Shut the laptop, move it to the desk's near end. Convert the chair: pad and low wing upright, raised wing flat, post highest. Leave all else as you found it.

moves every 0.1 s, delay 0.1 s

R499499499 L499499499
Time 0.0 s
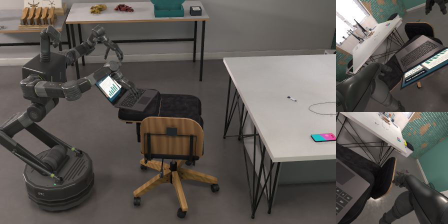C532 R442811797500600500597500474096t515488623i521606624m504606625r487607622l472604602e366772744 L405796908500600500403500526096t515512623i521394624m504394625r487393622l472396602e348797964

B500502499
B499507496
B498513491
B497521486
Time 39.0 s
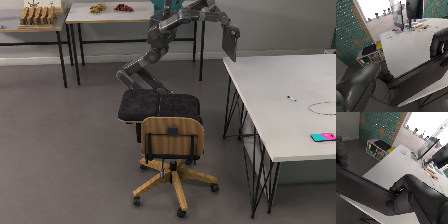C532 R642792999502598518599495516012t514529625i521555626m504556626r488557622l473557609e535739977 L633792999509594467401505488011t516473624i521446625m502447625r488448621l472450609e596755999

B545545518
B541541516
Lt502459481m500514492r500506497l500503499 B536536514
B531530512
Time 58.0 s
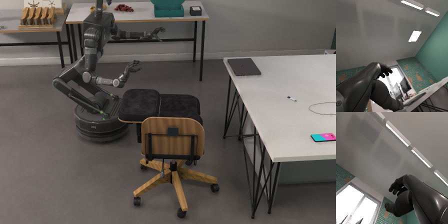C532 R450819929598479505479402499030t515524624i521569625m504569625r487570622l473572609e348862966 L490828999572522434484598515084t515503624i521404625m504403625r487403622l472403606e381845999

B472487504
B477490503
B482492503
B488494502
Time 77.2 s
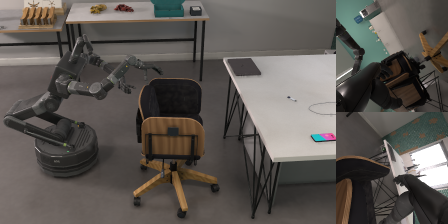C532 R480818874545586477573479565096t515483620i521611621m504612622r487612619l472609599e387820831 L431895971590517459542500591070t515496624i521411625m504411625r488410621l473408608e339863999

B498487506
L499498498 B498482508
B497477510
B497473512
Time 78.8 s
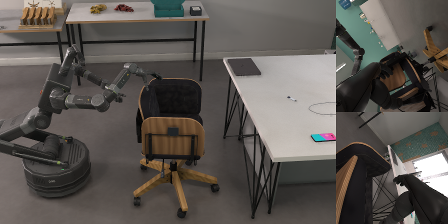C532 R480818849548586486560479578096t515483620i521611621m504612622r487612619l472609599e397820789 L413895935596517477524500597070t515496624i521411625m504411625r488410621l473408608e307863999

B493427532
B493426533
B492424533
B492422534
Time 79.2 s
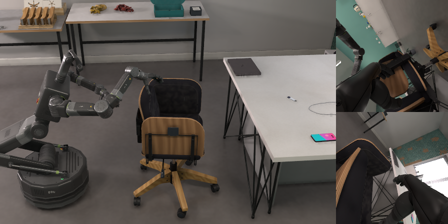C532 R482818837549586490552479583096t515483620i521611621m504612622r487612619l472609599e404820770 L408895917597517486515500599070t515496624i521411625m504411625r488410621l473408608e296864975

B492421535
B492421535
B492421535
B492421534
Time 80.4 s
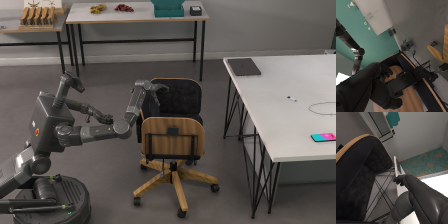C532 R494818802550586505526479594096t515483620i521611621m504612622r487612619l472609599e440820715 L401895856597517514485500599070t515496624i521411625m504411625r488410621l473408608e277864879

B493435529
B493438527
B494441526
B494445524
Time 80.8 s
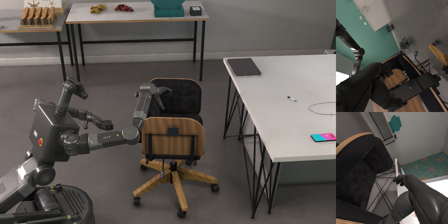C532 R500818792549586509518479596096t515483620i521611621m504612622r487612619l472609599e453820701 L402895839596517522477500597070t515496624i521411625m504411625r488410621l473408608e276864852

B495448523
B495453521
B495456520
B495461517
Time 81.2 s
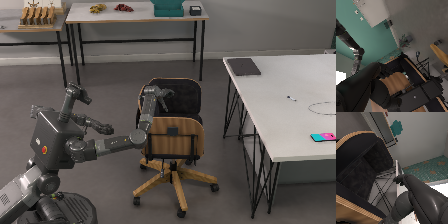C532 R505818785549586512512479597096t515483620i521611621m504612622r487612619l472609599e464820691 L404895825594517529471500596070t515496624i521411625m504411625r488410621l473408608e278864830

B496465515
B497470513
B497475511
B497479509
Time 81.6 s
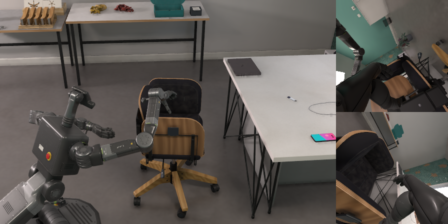C532 R509818780548586515508479598096t515483620i521611621m504612622r487612619l472609599e472820685 L406895816593517533467500594070t515496624i521411625m504411625r488410621l473408608e280864815

B498484507
B499489505
hold
hold
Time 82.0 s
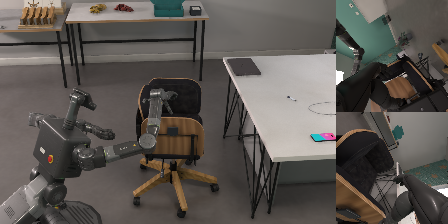C532 R510818778548586516505479598096t515483620i521611621m504612622r487612619l472609599e476820682 L407895812592517535465500593070t515496624i521411625m504411625r488410621l473408608e281864808

hold
hold
hold
hold
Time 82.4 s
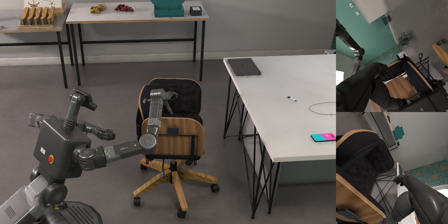C532 R510818779548586516505479598096t515483620i521611621m504612622r487612619l472609599e476820682 L407895812592517535464500593070t515496624i521411625m504411625r488410621l473408608e281864808

R502516497t500504503i500495503m500495503r500495503l500493505
R504533495500499500500
R505545495t500505502i500494503m500494502r500495502
R503542496t500506502i500494502m500494501r500494501
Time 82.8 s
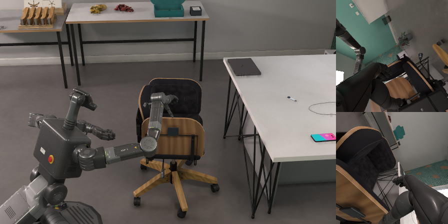C532 R511826778548586516505480598096t515486622i521607624m504608625r487608621l472603603e477824680 L407896812592517535464500593070t515496624i521411625m504411625r488410621l473408608e281864808

R501539498m500495500r500495500
R500537498i500496501m500495500r500495500l500502499
R500533499i500495500m500495500r500495500l500503498
R499529499t500504501i500495500m500495500r500495500e500515493
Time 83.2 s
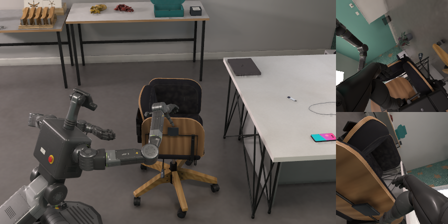C532 R512841777548586516505479598095t515491624i521600626m504601625r487601622l472603603e478833675 L407895812592517535464500593070t515496624i521411625m504411625r488410621l473408608e281863808

R500525499t500506500m500495500r500495500e500511494
R500520499i500496500m500495500r500495500
R500512499t500504500i500496500m500495500r500495500
Rt500505500i500496500m500495500r500495500
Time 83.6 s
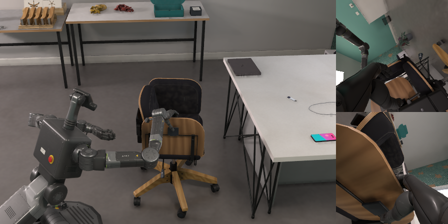C532 R512851777548586516505480598083t515497624i521594626m504595625r488595622l473602604e478838673 L407895812592517535464500593070t515496624i521411625m504411625r488410621l473408608e281863808

Rt500506500i500496500m500495500r500495500
Ri500496500m500495500r500495500
R499499499t500505500i500496500m499500500r500495500
Rt500505500i500496500m500501500r500501500
Rt500505500i500501500
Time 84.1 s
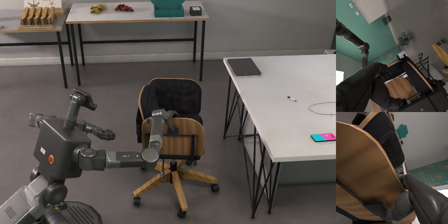C532 R512851777548586516504480598071t515504624i521589625m504590625r488589622l473602604e478839673 L407895812592517535464500593070t515496624i521411625m504411625r488410621l473408608e281863808

Rt500505500i500498500m500498500r500499500l499498501
Rt501514500i500492500m500495500
Rt501524499i500485500m500492500r500496500l499498501
Rt502526498i500485500m500492499r500496500l500497501
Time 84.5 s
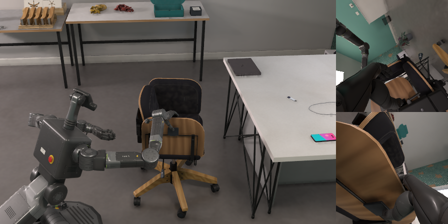C532 R512851777548586516505480598067t515507624i521589625m504589625r487590622l473598606e478839673 L407895812592517535464500593070t515496624i521411625m504411625r488410621l473408608e281864808

Rt502524497i500483499m500490499r500495500l500497501
Rt501521496i500481498m500489498r500494500l500498501
Rt501521496i500481498m500488499r500494500l499497501
Rt501522496i500481498r500495500
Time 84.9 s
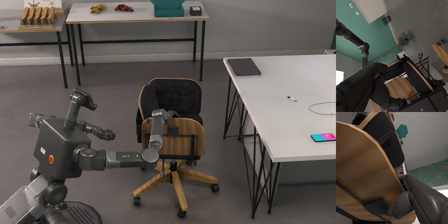C532 R512851777548586516504479598055t515514625i521584625m504585625r487585622l473592608e478839673 L407895812592517535464500593070t515496624i521411625m504411625r488410621l473408608e281864808

Rt501523495i500483498r500495500l500497501
Rt501524495l500497501
R500500494502500500500
R499501484506500500500
R499503471511500499500
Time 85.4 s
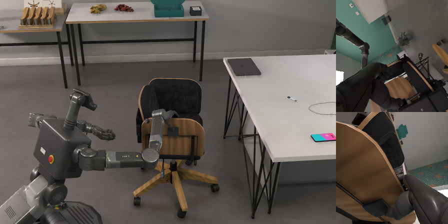C532 R512851777548586517504479598055t515513624i521583625m504583625r487583622l473588610e478839672 L407895812592517535464500593070t515496624i521411625m504411625r488410621l473408608e281864808

R499506459516500499500
R498511452519500500500
R498515449520500500500
R498519449521500500500
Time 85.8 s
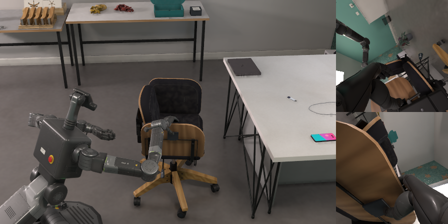C532 R511853767549582530504464593055t515513624i521583625m504583625r487583622l472587610e477847652 L407895812592517535465500594070t515496624i521411625m504411625r488410621l473408608e281864808

R499523450521500499500
R499524455519500499500e474511444
R498523464516500499500e475513458
R498521471514500500500t500526495i500486499m501494499r501496500
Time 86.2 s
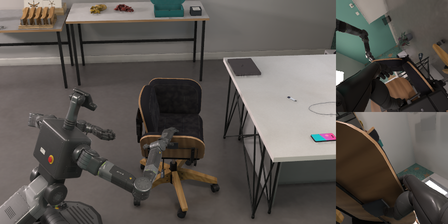C532 R511860746550568554503437577055t516512624i521582625m504582625r487582622l472587610e468853626 L407895812592517535465500594070t515496624i521411625m504411625r488410621l473408608e281864808

R497521474513500500500
R497524475514499500500
R497526475514499500500
R498530474515500500500
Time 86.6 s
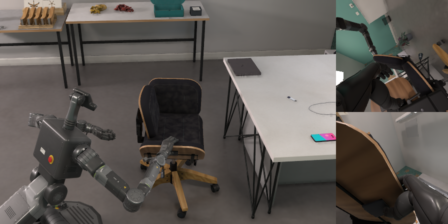C532 R510867737550558564503425566055t516512624i521582625m504582625r488582622l472587610e457863616 L407895812592517535465500594070t515496624i521411625m504411625r488410621l473408608e281864808

R499536472517500499500
R499542471520501499500
R499546473520500499500
R499548476521500500500
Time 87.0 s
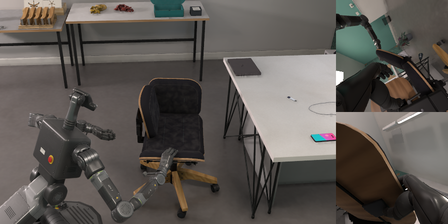C532 R510880725550539577501410544055t516512624i521582625m504582625r488581622l472587610e442881614 L407895811592517535465500594070t515496624i521411625m504411625r488410621l473408608e281864808

R500548480520500499500
R500550484520500499500
R500550488520500499500
R499549492520500499500
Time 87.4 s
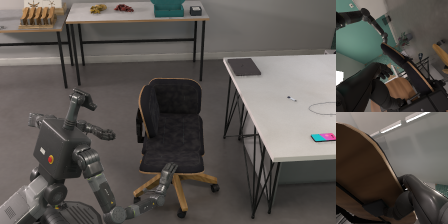C532 R509895717551518584501402521055t516512624i521581625m504581625r488581622l472587610e432894622 L407895812592517535465500593070t515496624i521411625m504411625r488410621l473408608e281864808

R499545496518500499500
R499539499516500499500
R500532502513500500500
R499521503509500500500
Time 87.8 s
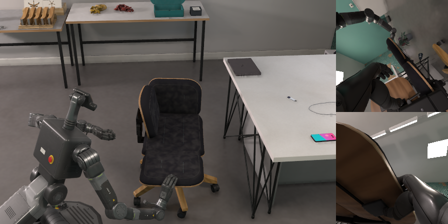C532 R509915713551493586499400492054t516512624i521581625m504581625r488581622l472587610e432902641 L407895812592517535464500593070t515496624i521411625m504411625r488410621l473408608e281864808

Rt499527495m500496500
R499504503t499524495m500493499r500496499
Rt500523496i500483498m500491499r500496499
hold
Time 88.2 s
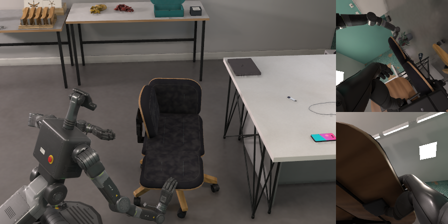C532 R509920713551485585499401483054t515515624i521584625m504584625r488584622l472587610e435903652 L407895812592517535464500593070t515496624i521411625m504411625r488410621l473408608e281864808

Rt500517498i500487499m500493499r500496500 L501499500t500497500i500504500m500503500r500504500l500507501
Rt500506500i500495500m500498500r500499500 L503500501t500491500i500509500m500509500r500509500l500512501
Rt500499500i500501500m500501500r500501500l500501500 L506501503t500487500i500513500m500512500r500513500l500515501
Rt500499500r500501500 L508502504t500488500i500513500m500512500r500512500l500512500
Rt500501500i500499500m501500500r501500500l500502499 L508502505t500489500i500510500m500510500r500510500l500505500
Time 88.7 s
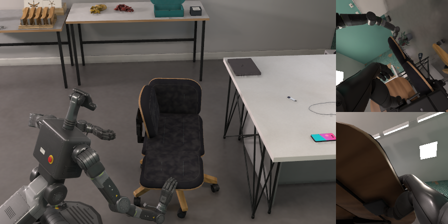C532 R509920713551486585499401484061t514511624i521587625m504587626r487586622l472588610e435903652 L408896812592517535465500593054t515488624i521419625m504419625r488419621l473420609e282864808

Rt500503500i500499500m500499500r501500500l500502499 L508501504t500496500i500505500m500504500r500504500l500503500
Rt501500500i500502500m500503500r500503500l500506498 L507502504t499498500i500503500m500503500r500503500
Rt501493500i500509500m500509500r500509500l500508497 L507502504t500501500i501500500m500499500
R497499499t501486500i500515499m500516499r500516499l500512495 L507502504t500493499i500504500m500502500
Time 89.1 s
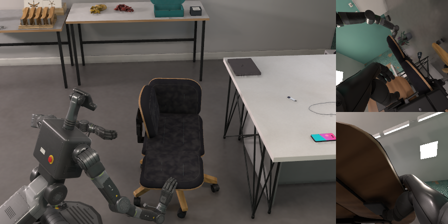C532 R509921713551486585500401484069t514506624i521590625m504590626r488589622l473589609e435903651 L411897814592517535464500593036t515480624i521429625m504428625r488427621l473427609e285866809

R487502480t501481498i500517498m500517499r500516499l499514493 L508502504t500498500i500501500
R476505460t500483496i500515495m500516496r500516496l499516490 L508502504t500494499i500503499m500501500
R467503449503498503500t500485494i500514492m500514493r500512495l499516489 L508502504t500501500i500498500
R462497451506495507500t500486492i500515490m500516489r500512492l498516487 L508502504
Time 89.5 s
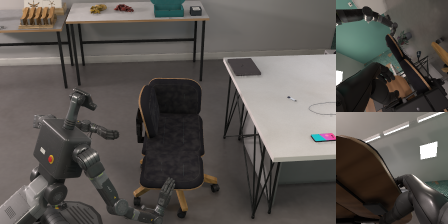C532 R505922707551487585500401485096t515487623i521609623m504609624r488608620l472605602e431904645 L415898816592517535465500593030t515476624i521431625m504429625r488429621l473427609e288868810

R457488460511491513500t500485490i500518487m500513489r500518487l497516485 L508502504
R454480470515488517500t499486488i500513489m500511491r500514489 L507502504
R453474481518487520500t500491491i500507492m500507494l499505493 L508502504
R454471489519487521500t500495495r500503497 L508502505
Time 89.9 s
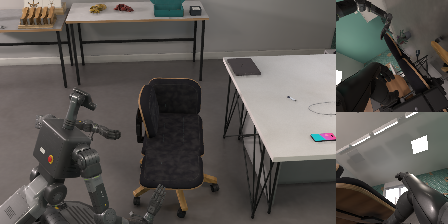C532 R489918691545483588516405474096t515468611i521627611m504626611r488628607l470623586e416902626 L418899818592517535465500594032t515476624i521430625m504429625r488429621l473427609e292870810

R457469499519487521500 L508502505
R459469506519486521500 L507502504
R461468514518486521500 L507502504
R463468520518486521500 L508502504500499500500
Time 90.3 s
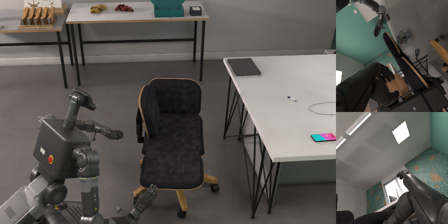C532 R472907690535473589547423458096t515464607i521630607m504630608r488631605l470623586e402897613 L421901820592517535465500594032t515477624i521430625m504429625r488429621l473427609e295872811

R465468527518487521500 L508502505
R468469532518487521500 L508503504
R470469538518487521500 L508502505m500501500
R473470542518486521500 L508502504
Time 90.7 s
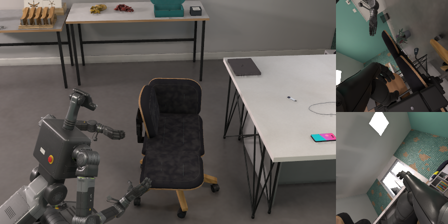C532 R458894699529461587574451453096t515464607i521630607m504630608r488631605l470623586e392896611 L424902821592517536464500593032t515477624i521430625m504429625r488429621l473427609e298873811

R476472547518486521500 L508502504
R478473550517486521500 L508502504
R480476553517486521500 L508502504
R483478555517487521500e497522543 L508502503
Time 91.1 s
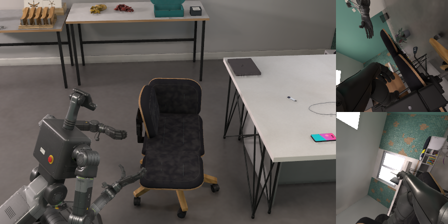C532 R450884714527449582589481459096t515464607i521630607m504630608r488631605l470623586e385901620 L427903823592517536464500593032t515477624i521430625m504430625r488429621l473427609e302875812

R486481557518487521500e512522546 L508501504
R489484559517486520500e523521549 L508502504
R491488560517486520500e527518553 L508501504
R493492560517486521500e529514555 L508502504
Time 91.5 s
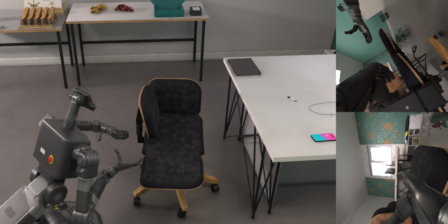C532 R443875739529437572596520478096t515464607i521630607m504630608r488631605l470623586e387909638 L431904825592517536464500593032t515477624i521430625m504430625r488429621l473427609e306876812

R496496560517486522500e519509557 L508501504
R498500559517486521500e507504556 L508502503
R501506558517486521500e510501553 L508502503
R503510557517486521500e526498549 L508502504
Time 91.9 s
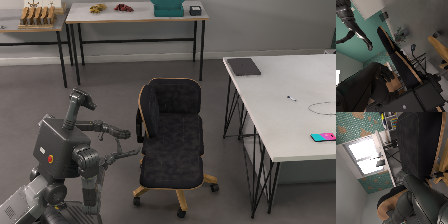C532 R442873759535431563589545500096t515464607i521630607m504630608r488631605l470623586e394913659 L433906827592517536464500593032t515477624i521430625m504430625r488429621l473427609e309877812

R507516553516486522500e535495544 L508502504
R509519547515487520500e536492538 L508501503
R507514530510491514500e524493524 L505500502
R504506512e512496510
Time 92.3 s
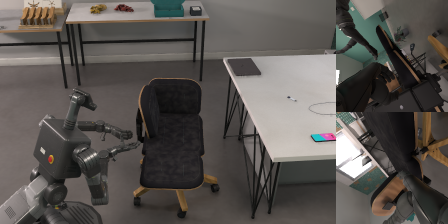C532 R444878782545428553568566531096t515464607i521630607m504630608r488631605l470623586e405912677 L437907829592517536464500593032t515477624i521430625m504430625r488429621l473427609e313878812

hold
R501500498500500500500
L500498500
hold
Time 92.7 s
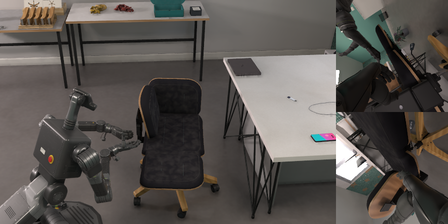C532 R444880786547429552563568536096t515464607i521630607m504630608r488631605l470623586e408911679 L437907829592517536464500593032t515477624i521430625m504430625r488429621l473427609e313878812

hold
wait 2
Rt512509507i502503499m500502500
Rt543538512i506509495m501508500r498504499l498502497
Rt560576501i510513491m501519496r495507498l493502497
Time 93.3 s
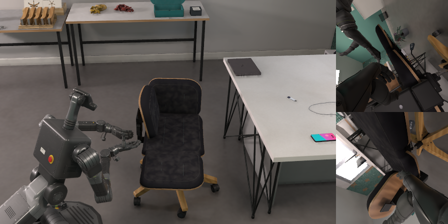C532 R445880786547428552563568536096t518465608i521630606m504631608r488631605l470623586e408911679 L437907829592517536464500593032t515477624i521430625m504430625r488429621l473427609e314878812

Rt544602478i510512489m502521492r492513493l486502497
Rt514586469i508507492m501516490r492511492l484501496
Rt493552476i504503496l489501496
Rt491520491r497504496l493501496
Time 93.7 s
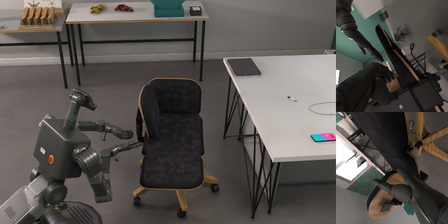C532 R445880786547428552563568536070t580565597i533645595m505655600r480644598l458623585e408911679 L437907829592517536464500593032t515477624i521430625m504430625r488429621l473427609e314878812

Rt494507498
R502499501t497503499
R511502508l499502497e511496509
R522506516t499501499e525491517
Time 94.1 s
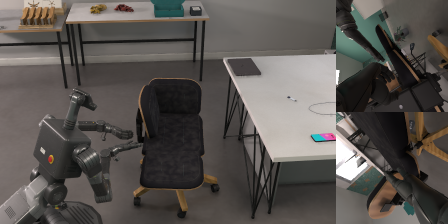C532 R445880786547429552564568536050t570586588i534646593m505657597r477648593l451622585e408911679 L437907829592517536464500593032t515477624i521430625m504430625r488429621l473427609e314878812

R529507520e528489520
R529506520e521489520 L502499499
R525503518e514491518 L513499498
R522501516e512491517 L525498498
